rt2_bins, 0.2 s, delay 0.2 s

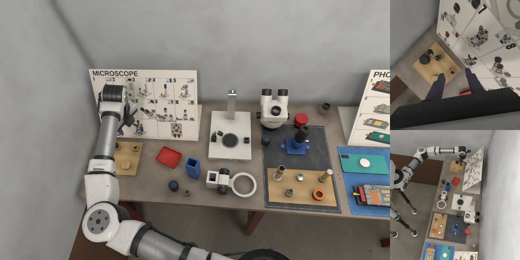R 824 315 145, 16 16 -97, 72 -69 1, 48. Base. Camera 268 73 924, 53 -2 -85, -17 -98 -8

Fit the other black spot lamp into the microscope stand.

0 126 145 119 126 129 160 144 128 128 128
